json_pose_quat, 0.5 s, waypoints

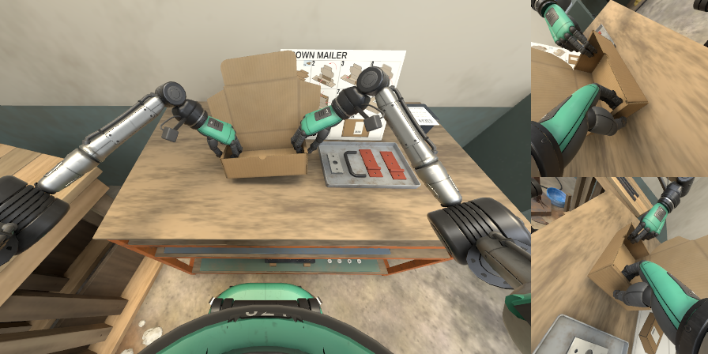R 522 -134 108, 4 -4 -100, 3 100 -4, 12, tips 16 47 124, 24 74 125, 7 74 125, -11 43 56, -22 42 51. L 522 127 74, 4 6 -100, 0 100 6, 12, tips 15 -39 124, 24 -66 125, 7 -66 125, -10 -43 56, -22 -41 51. Base. Head 0 46. Camera 139 0 494, 59 0 -81, 0 -100 0
{"right": {"position": [0.522, -0.134, 0.108], "rotation": [0.020, 0.017, 0.999, -0.019], "gripper": 0.012, "thumb": [0.016, 0.047, 0.124], "index": [0.024, 0.074, 0.125], "middle": [0.007, 0.074, 0.125], "ring": [-0.011, 0.043, 0.056], "little": [-0.022, 0.042, 0.051]}, "left": {"position": [0.522, 0.127, 0.074], "rotation": [0.019, 0.000, 0.999, 0.031], "gripper": 0.012, "thumb": [0.015, -0.039, 0.124], "index": [0.024, -0.066, 0.125], "middle": [0.007, -0.066, 0.125], "ring": [-0.010, -0.043, 0.056], "little": [-0.022, -0.041, 0.051]}, "base": [0.000, 0.000, 0.000], "head": [0.000, 0.803]}

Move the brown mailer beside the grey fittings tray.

{"right": {"position": [0.481, -0.223, 0.141], "rotation": [0.004, 0.261, 0.962, 0.080], "gripper": 0.055, "thumb": [0.015, 0.021, 0.124], "index": [0.023, 0.091, 0.125], "middle": [0.006, 0.090, 0.125], "ring": [-0.010, 0.041, 0.065], "little": [-0.021, 0.039, 0.058]}, "left": {"position": [0.492, 0.176, 0.132], "rotation": [0.010, -0.161, 0.986, -0.036], "gripper": 0.047, "thumb": [0.015, -0.021, 0.124], "index": [0.023, -0.082, 0.125], "middle": [0.006, -0.082, 0.124], "ring": [-0.010, -0.040, 0.065], "little": [-0.021, -0.040, 0.056]}, "head": [0.002, 0.804]}
